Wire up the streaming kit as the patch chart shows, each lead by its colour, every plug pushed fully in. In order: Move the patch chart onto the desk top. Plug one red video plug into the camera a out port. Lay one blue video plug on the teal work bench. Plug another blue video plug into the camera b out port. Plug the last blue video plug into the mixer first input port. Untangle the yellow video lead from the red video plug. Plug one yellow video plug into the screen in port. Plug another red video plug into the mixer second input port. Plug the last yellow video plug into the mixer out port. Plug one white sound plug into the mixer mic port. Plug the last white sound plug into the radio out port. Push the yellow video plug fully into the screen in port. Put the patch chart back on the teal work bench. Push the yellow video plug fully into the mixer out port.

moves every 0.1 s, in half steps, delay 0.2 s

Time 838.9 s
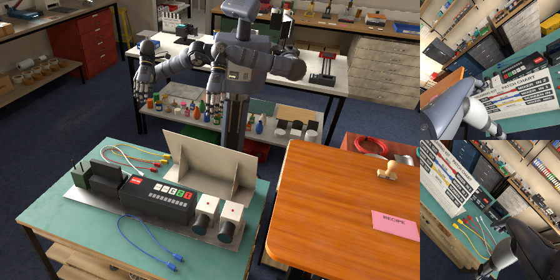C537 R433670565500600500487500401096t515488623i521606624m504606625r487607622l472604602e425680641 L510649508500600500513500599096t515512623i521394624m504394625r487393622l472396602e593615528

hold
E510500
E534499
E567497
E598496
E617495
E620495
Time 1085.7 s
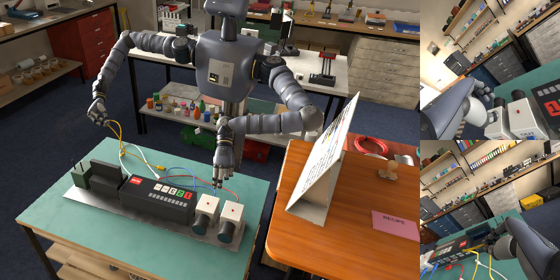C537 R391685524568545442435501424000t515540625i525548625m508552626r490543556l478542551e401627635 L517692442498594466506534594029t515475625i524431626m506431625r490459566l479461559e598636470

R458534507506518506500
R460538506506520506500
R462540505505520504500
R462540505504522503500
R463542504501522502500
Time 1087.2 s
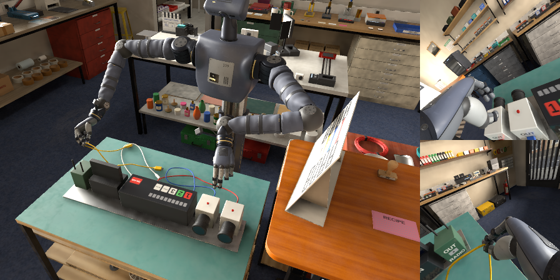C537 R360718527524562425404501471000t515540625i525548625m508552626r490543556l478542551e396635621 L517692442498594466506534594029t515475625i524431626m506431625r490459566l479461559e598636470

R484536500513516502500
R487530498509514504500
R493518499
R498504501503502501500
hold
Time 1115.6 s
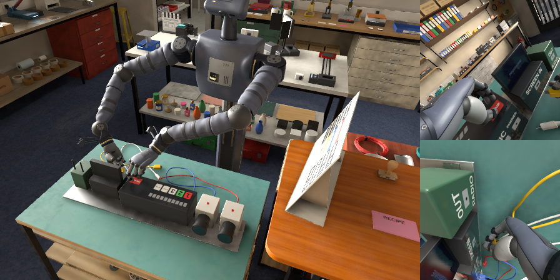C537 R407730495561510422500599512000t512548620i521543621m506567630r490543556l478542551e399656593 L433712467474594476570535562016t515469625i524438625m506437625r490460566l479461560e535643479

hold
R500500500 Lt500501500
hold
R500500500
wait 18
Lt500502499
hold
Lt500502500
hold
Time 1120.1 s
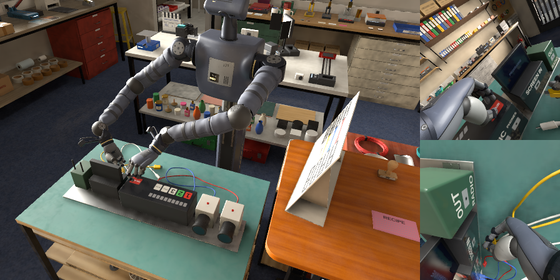C537 R407730495561510422500599512000t512548620i521543621m506567630r490543556l478542551e411677599 L433712467474594476570535562016t515468624i524438625m506437625r490460566l479461560e535643479

Re539538488
Rt505506498i500503502m499480491e542536485
Rt504505499i501503502m499481492e543534479
Re543532475
R500500500t505508497i500502501m499479491e544528472
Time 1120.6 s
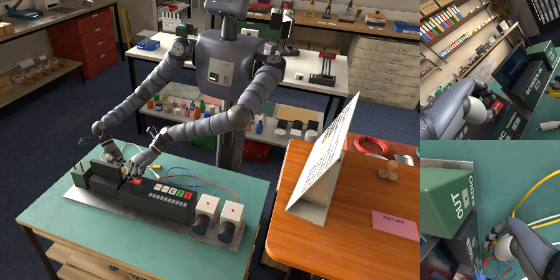C537 R407730495561510422500599512000t512548620i521543621m506567630r490543556l478542551e422688596 L433712467474594476570535562016t515469624i524438625m506437625r490460566l479461560e535643479

Rt505505499i501503502m500481492e545526469
R501500497500502500500t505506497i500502501m500480491e542522468
R501498497503510505500t505510496i500501500m500478490e537520489
R502494499508520511500t505509496
R502494499512526514500t505505499i501503502m498480492
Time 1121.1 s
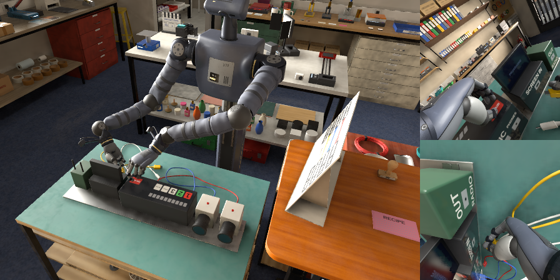C537 R407730495561510421500599512000t512548621i521543622m507567630r490543556l478542551e433695588 L433712467474594476570535562016t515468624i524438625m506437625r490460566l479461560e535643479

R502492499513528516500i501503502
R502492499511528517500
R503492496510528515500t505506498
R503494496510530515500
R502494499513530516500 Lt500502500
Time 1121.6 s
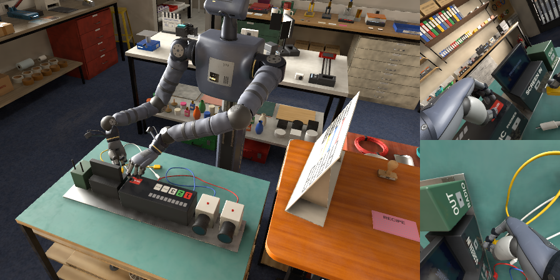C537 R406729494542524412492597523000t512548621i521543622m507567630r490543556l478542551e441700593 L433712467474594476570535562016t515468624i524438625m506437625r490460566l479461560e535643479

R503494496512528514500
R502494495510528515500
R502494495509522513500
R499496494507516510500
R499498494
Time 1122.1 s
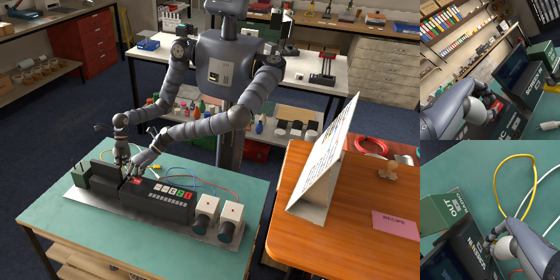C537 R405728493509539408486592537000t512548621i521543622m507567630r490543556l478542551e448702593 L433712467474594476570535562016t515468624i524438625m506437625r490460566l479461560e535643479

R501500497500504500500
R500500500500502500500 Lt500502501
hold
hold
hold
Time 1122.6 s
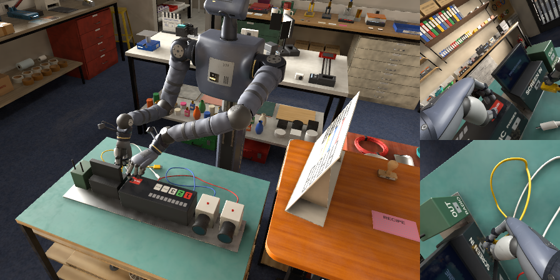C537 R405727493500542409485590542000t512548621i521543622m507567630r490543556l478542551e450703591 L433712467474594476570535562016t515468624i524438625m506437625r490460566l479461560e535643479

hold
hold
Lt500503500
hold
hold
hold
hold
Lt500502501
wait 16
Lt500503501
hold
hold
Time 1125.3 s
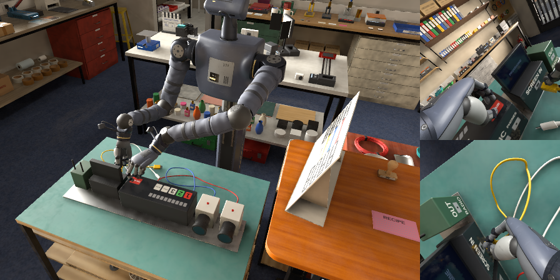C537 R405727493500542409485590542000t512548621i521543622m507567630r490543556l478542551e450703591 L433712467474594476570535562016t515468625i524438625m506437625r490460566l479461560e535643479

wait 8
R499500498501502497500
R499500498502504495500
R500500496 Lt500504500
R498500492
R497500490
R497498490
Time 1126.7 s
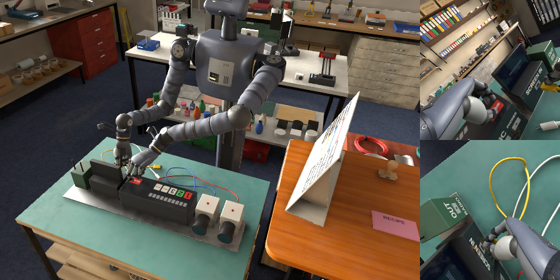C537 R405727492499543410488590542000t512548621i521543622m507567630r490543556l478542551e450703590 L433712467474594476570535562016t515468625i524438625m506437625r490460566l479461560e535643479

Rt505506498
R500500491t505509496i500501500m499478490 L501502497
Rt506512494i500499499m499477489
Rt506515493i499497499m498475489 Lt500502500
Rt506518491i499496498m497473487
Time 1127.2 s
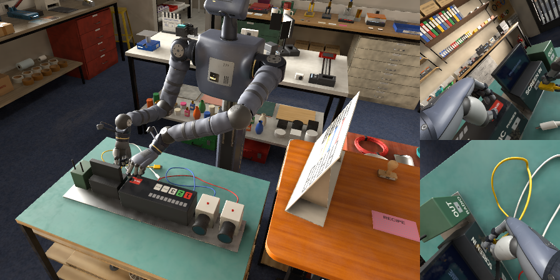C537 R404727491499543410488590543000t512548621i521543622m507567630r490543556l478542551e449702589 L433712467474594476570535562017t515470624i524438625m506437625r490460566l479461560e535643479

Rt507520489i499495497m498472486 Lt500501501
Rt507521489i499495497m502471486
Rm506473487
Rt506520489i498498499 Lt499501500
Lt499501500
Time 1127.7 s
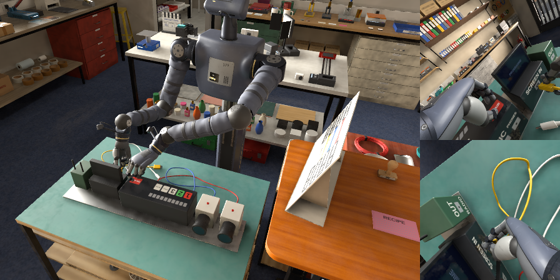C537 R404727491499543410488590543000t513550620i522541620m499565629r490543556l478542551e449702589 L433712467474594476570535562017t516469624i524438625m506437625r490460566l479461560e536643479

hold
R498498496i498495497m492470485 L499502498
hold
R498498501499500503500
R501498511498498505500 Lt499500500
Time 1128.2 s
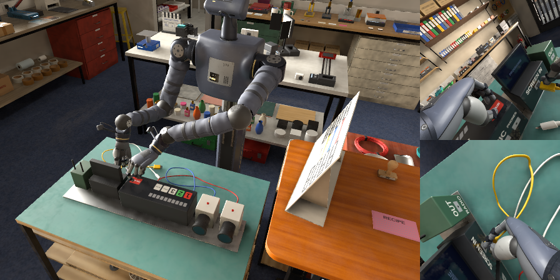C537 R405727491500543410488590543000t513551620i522542621m512568630r490543556l478542551e449702589 L433712467474594477570535562017t515469624i524438625m506437625r490460566l479461560e536643479

R504500516498496505500
Rt505515492i499498499m493472487r500500499
Rt504507497i500502501m493476490l500500499
R500500500t504504499i500504502m493479491 Lt499501501
hold
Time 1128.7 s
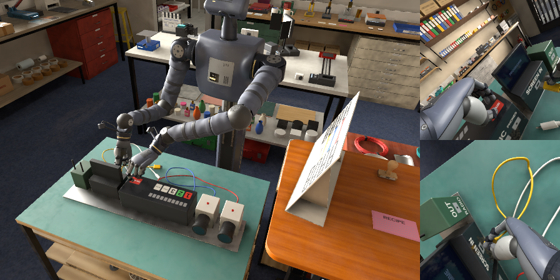C537 R405727493500542409485590542000t512550620i522542621m512568630r490543556l478542551e450703591 L433712467474594476570535562016t515468624i524438625m506437625r490460566l479461560e536643479

Rt505506498 Lt499501501
hold
Lt499502500
Rt504507498i501502501m501481492l500500501
hold
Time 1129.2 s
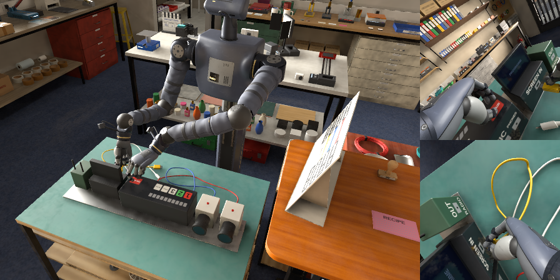C537 R405727493500542409485590542000t512548621i521544622m505567630r490543555l478542550e450703592 L433712467474594476570535562015t515468625i524438625m506437625r490460566l479461560e536643479

R500500500501504497500
R502502499500510496500t502507497m498481492l501500500 Lt499502500
R502502499499512494500
R501500497500510496500
R500498496501506497500
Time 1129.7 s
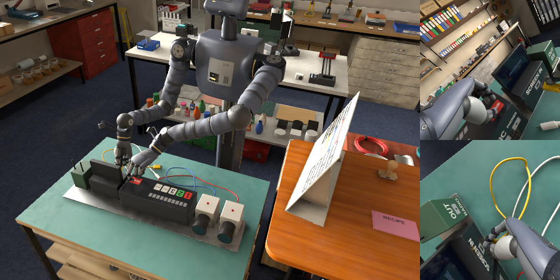C537 R405727493498542409488590542000t512548621i522544622m508567630r490543555l478542551e451703591 L433712467474594476570535562016t515468624i524438625m506437625r490460566l479461560e536643479

hold
Lt499503500
Rt501507497 Lt499503501
R500500500
Lt500503501
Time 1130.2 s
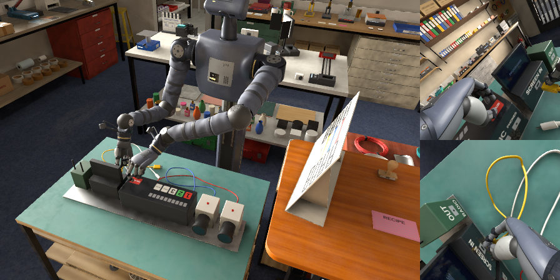C537 R405727493494543410492590543000t512548621i522544622m506567630r490543555l478542551e452703590 L433712467474594476570535562016t515468624i524438625m506437625r490460566l479461560e535643479

R499500498499500498500
R497500499500500496500t500507497
R498498496499500494500
R496498493
R497500490
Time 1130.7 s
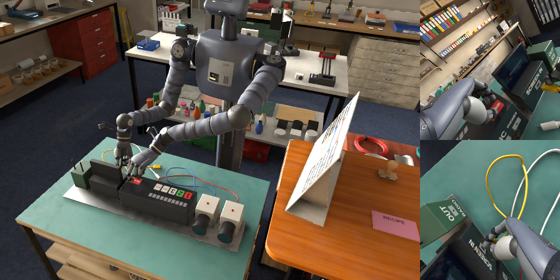C537 R405727492495542410494590543000t511548621i522544622m506567630r490543555l478542551e452703589 L433712467474594476570535562016t515469624i524438625m506437625r490460566l479461560e536643479

R497500490
R497500490
Rt500509496i499500500m500480492e492496498
Rt506512495i499498499m499476489
R502498495t507514493i499497498m499474488
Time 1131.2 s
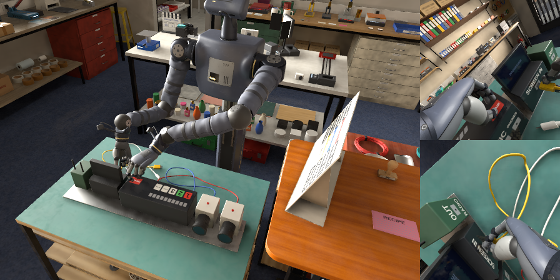C537 R404727491496542410495590543000t511549621i522544622m506568630r490543555l478542551e451703587 L433712467474594476570535562016t515469624i524438625m506437625r490460566l479461560e535643479

Rt507517491i499495497m497473487
Rt507520489i499494497m497471486
R502500499499500503500t507521488m497470485
R507502510500500504500t508520489m505472486
R508502514501500506500i498497498
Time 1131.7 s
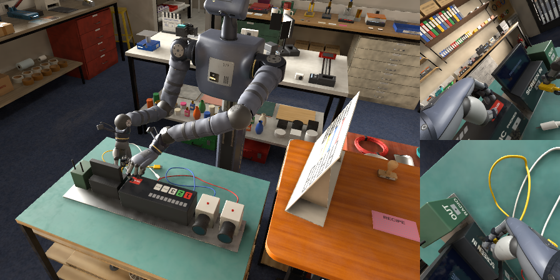C537 R404727491496542410495590543000t511550620i522541621m501566629r490543555l478542551e450702588 L433712467474594476570535562016t515469624i524438625m506437625r490460566l479461560e535643479

Rt504514493i498500499m499475488
R499500503t503506498i499503501m499479491
R498500501t503504499m498480492
hold
Rt505506498 L500502500
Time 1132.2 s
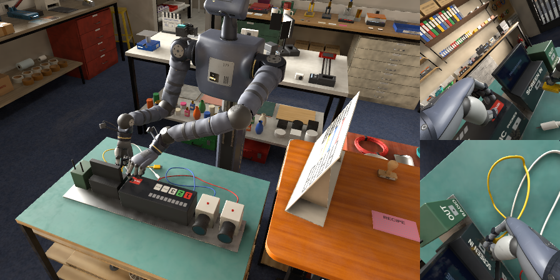C537 R405727493494543410492590543000t512549620i522543621m509568630r490543555l478542551e452703590 L433712467474594476570535562016t515469624i524438625m506437625r490460566l479461560e536643479

hold
hold
hold
hold
R502500499500504504500
R501500497502508508500
